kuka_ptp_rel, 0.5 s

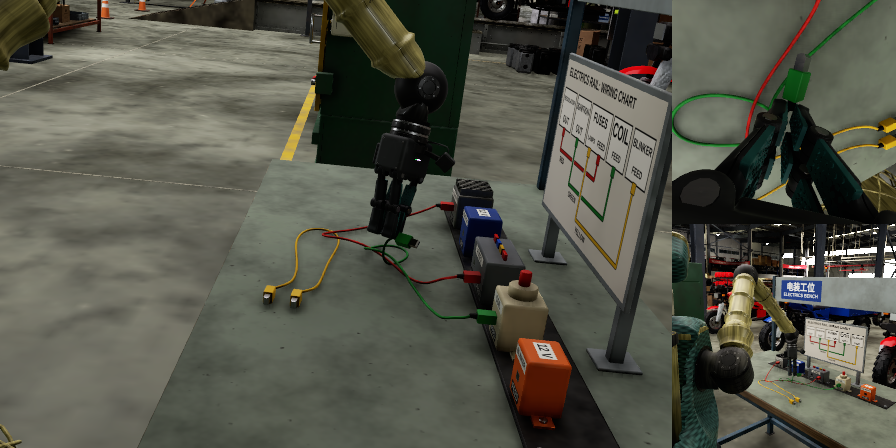R joints 131 -8 -26 98 21 -53 51, 709 -395 78, -25 -7 -97, -96 -15 26, 7. Torso joints 585. Camera -160 -1254 477, 63 71 -32, 77 -64 9

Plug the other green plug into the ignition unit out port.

PTP_REL {A1 -10.97, A2 -5.06, A3 4.20, A4 -19.19, A5 -24.13, A6 -18.43, A7 -3.73}
GRIP(0.0)
